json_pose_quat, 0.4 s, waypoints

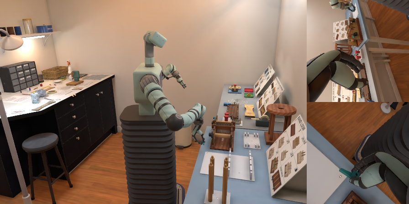R 345 -250 69, 58 -22 -79, -78 13 -61, 8, tips 13 31 104, 20 51 105, 6 51 105. L 234 485 222, 50 18 -84, -37 93 -2, 23, tips 13 -22 105, 20 -57 106, 6 -57 105. Base. Camera 236 -1624 818, -13 94 -33, 99 11 -6
{"right": {"position": [0.345, -0.250, 0.069], "rotation": [0.163, -0.594, 0.735, -0.283], "gripper": 0.008, "thumb": [0.013, 0.031, 0.104], "index": [0.020, 0.051, 0.105], "middle": [0.006, 0.051, 0.105]}, "left": {"position": [0.234, 0.485, 0.222], "rotation": [0.275, -0.185, 0.943, 0.041], "gripper": 0.023, "thumb": [0.013, -0.022, 0.105], "index": [0.020, -0.057, 0.106], "middle": [0.006, -0.057, 0.105]}, "base": [0.000, 0.000, 0.000]}

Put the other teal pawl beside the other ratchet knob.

{"right": {"position": [0.344, -0.153, 0.084], "rotation": [0.303, -0.568, 0.625, -0.442], "gripper": 0.000, "thumb": [0.014, 0.042, 0.100], "index": [0.019, 0.045, 0.103], "middle": [0.005, 0.045, 0.102]}, "left": {"rotation": [0.276, -0.185, 0.942, 0.040], "thumb": [0.013, -0.021, 0.105]}}
